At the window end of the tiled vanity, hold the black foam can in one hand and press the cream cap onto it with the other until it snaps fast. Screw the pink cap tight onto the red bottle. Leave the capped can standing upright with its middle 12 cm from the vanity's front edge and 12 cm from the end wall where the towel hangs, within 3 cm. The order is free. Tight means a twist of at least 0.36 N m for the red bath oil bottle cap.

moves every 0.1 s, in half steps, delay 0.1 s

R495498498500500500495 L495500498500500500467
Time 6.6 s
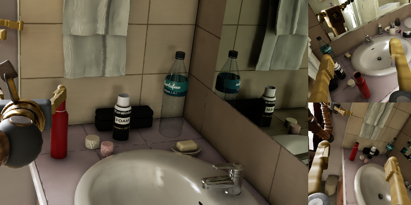C523 R452586450484506599598494516100e408573337 L410591573599510486486500401100e370657579

R497502504 L498502505500500500500e495516487
R498510513 L506508515502498499500e481526481
R503528535496500502500 L522524533504492498500e456544469
R506548562495500503500 L540540554504486495500e453558450
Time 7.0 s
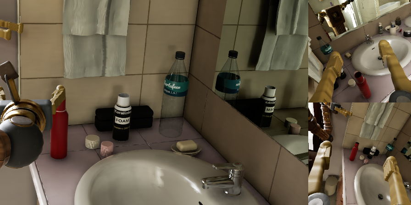C523 R452587451484506599598494516095e409573338 L411592574599510487487501401067e369658578

R512568591493500504500 L559560577507482496500e470566435
R514584612493502504500 L573574595509478495500e494564421
R518594624493502504500 L588584601509474500500
R518600631493502504500 L597588598507470505500e535538434
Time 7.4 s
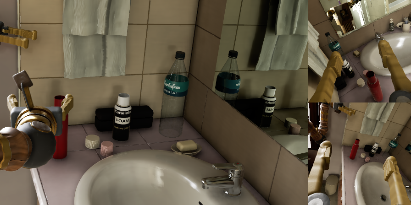C523 R454597466484510598599496517095e420570346 L421601586600509497496505400067e362667570

R519600633493502504500 L609588589502468517500e544520454
R518600636493504504500 L617586580498464526500e550504475
R519598637 L623582573495462532500e554490491
R519598637496506502500 L624582568495458532500e567484494
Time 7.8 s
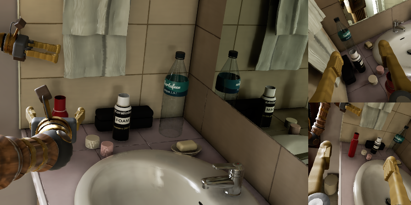C523 R458613487484513598599499516095e438576363 L439616600597518514513506401067e366672562

R517598638496506502500 L621578565493458533500e603478477
R517598638497508504500 L620576563489456535500e644468451
R517596638499508503500 L617570558481458537500e680446429
R519596637498508501500 L613566551473460539500e686422424
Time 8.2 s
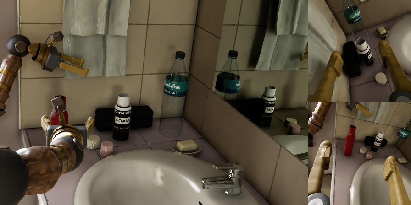C523 R462629509486515598599501514095e451590383 L459629611587536533534506406067e378670559

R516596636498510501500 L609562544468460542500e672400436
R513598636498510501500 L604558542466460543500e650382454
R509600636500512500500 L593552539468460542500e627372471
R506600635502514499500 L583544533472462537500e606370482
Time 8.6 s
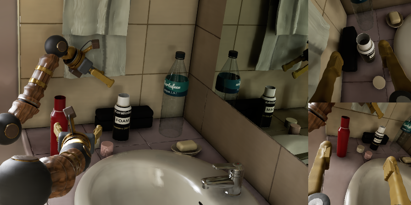C523 R465644531490516598599502510095e455605404 L476640620568561542553500415067e404658549

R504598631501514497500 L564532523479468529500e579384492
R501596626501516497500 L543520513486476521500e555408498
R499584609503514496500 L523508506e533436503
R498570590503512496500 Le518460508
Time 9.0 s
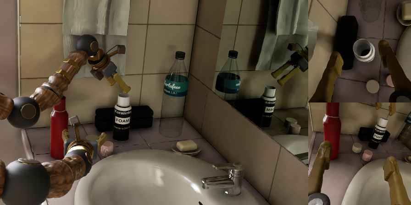C523 R467662554497515599600501503095e447623432 L487647624548576543566500425067e419640545

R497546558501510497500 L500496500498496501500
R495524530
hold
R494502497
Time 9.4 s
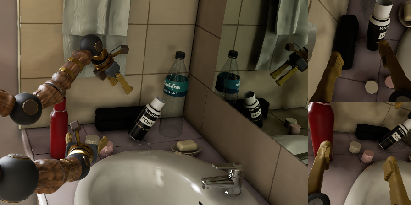C523 R467668563501514599600500499095e441628442 L488647624547577544568500426067e420638545

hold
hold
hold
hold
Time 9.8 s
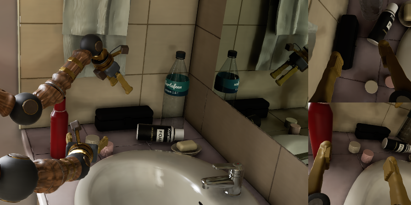C523 R467668563501515599600500499095e441628442 L488647624547577544568500426067e420638545

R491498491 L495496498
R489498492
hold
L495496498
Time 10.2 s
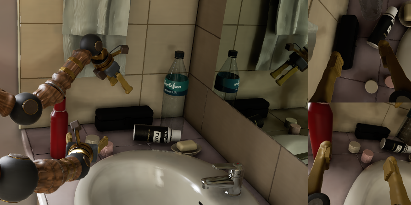C523 R467668563501515599600500499095e441628442 L488647624547576544568500426067e420638545

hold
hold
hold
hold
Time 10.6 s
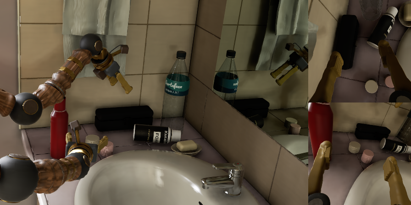C523 R467668563501515599600500499095e441628442 L488646624547577544568500426067e420638545

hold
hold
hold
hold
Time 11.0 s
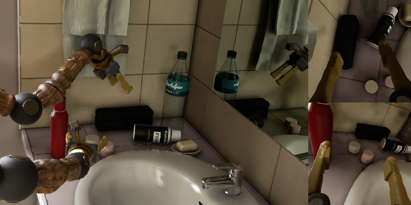C523 R467668563501515599600500499095e441628442 L488646624547576544568500426067e420638545

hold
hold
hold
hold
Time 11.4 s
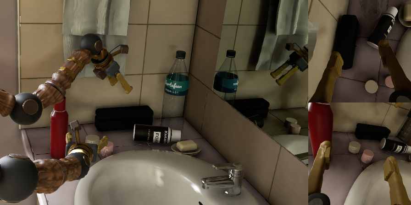C523 R467668563501515599600500499095e441628442 L488646624547577544568500426067e420638545

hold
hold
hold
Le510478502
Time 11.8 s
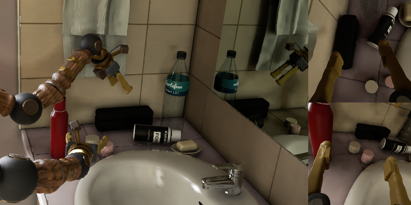C523 R467668563501515599600500499095e441628442 L488646624547577544568500426067e420638545

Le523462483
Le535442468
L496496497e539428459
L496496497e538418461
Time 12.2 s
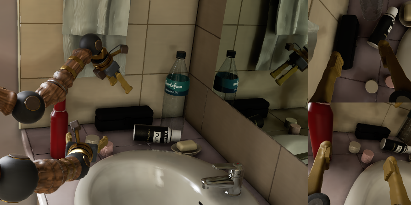C523 R467668563501515599600500499095e441628442 L488646624548576543568500426067e422635542

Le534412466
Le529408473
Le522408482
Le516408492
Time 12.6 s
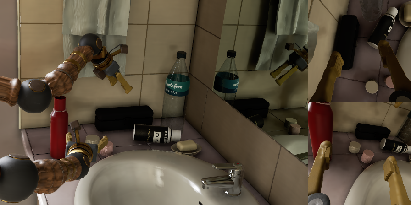C523 R467668563501515599600500499095e441628442 L488647625548576543568500426067e428623533

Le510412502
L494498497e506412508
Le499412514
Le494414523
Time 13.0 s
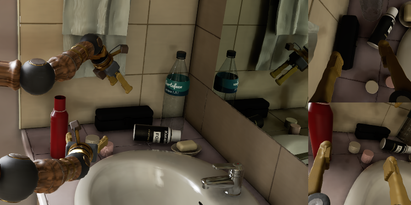C523 R467668563501515599600500499095e441628442 L488647624548576544568500426067e431607529

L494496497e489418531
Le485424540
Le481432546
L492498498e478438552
